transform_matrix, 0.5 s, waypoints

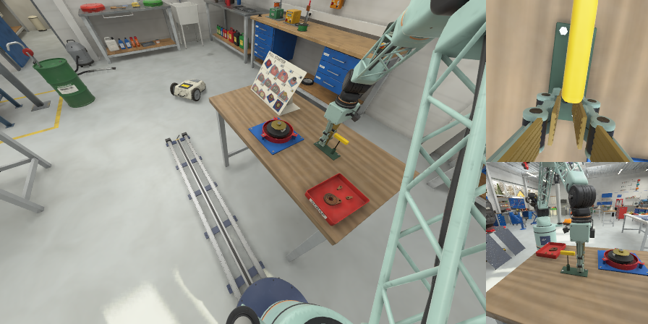R 862 234 43, 0 0 -100, -90 43 0, 18. Base. Camera 43 252 696, 52 34 -78, 55 -83 0
matrix: -0.431 -0.903 -0.003 0.862 -0.903 0.431 0.000 0.234 0.002 0.003 -1.000 0.043; gripper: 0.018
base: 0.000 0.000 0.000

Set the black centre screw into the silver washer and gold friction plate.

matrix: -0.431 -0.903 -0.002 0.863 -0.903 0.431 -0.001 0.234 0.002 0.002 -1.000 0.041; gripper: 0.000
